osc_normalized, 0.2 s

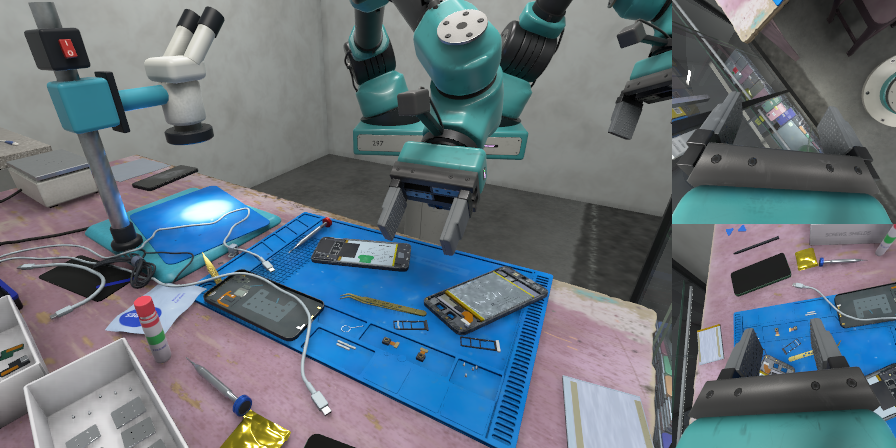R 859 -13 131, 77 -25 -59, -31 -95 -1, 60. L 562 314 183, 45 -24 -86, -87 -35 -36, 94. Camera 1230 -3 336, -85 -24 -47, -25 97 -5

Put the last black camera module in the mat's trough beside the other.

[-0.189, -0.053, 0.110, 0.001, 0.036, 0.003, -1.00, 0.000, 0.000, 0.000, 0.000, 0.000, 0.000, -1.00]
